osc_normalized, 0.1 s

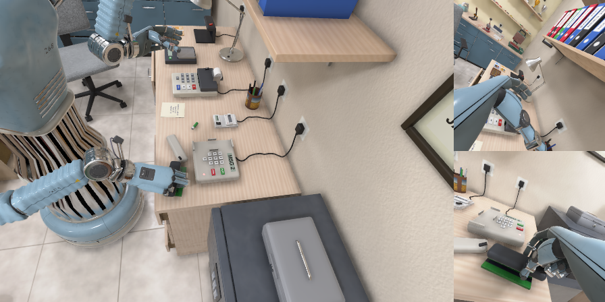R 484 -148 50, -1 26 -97, 100 2 0, 35, tips 16 64 127, 26 116 127, 7 116 127, -9 65 58, -22 62 51. L 447 236 331, 97 12 -23, 16 -97 16, 108, tips 16 -23 126, 25 -155 127, 7 -155 127, -11 -156 122, -28 -156 103. Camera 622 -536 759, 5 61 -79, 99 7 11

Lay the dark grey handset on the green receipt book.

[0.000, 0.000, 0.000, 0.000, 0.000, 0.000, 0.62, 0.000, 0.000, 0.000, 0.000, 0.000, 0.000, 0.000, 0.000, 0.000, 0.000, 0.000, 0.000, 0.000, 0.000, 0.000, 0.000, 0.000, 0.000, 0.000, 0.000, 0.000, -1.00, 0.000, 0.000, 0.000, 0.000, 0.000, 0.000, 0.000, 0.000, 0.000, 0.000, 0.000, 0.000, 0.000, 0.000, 0.000]
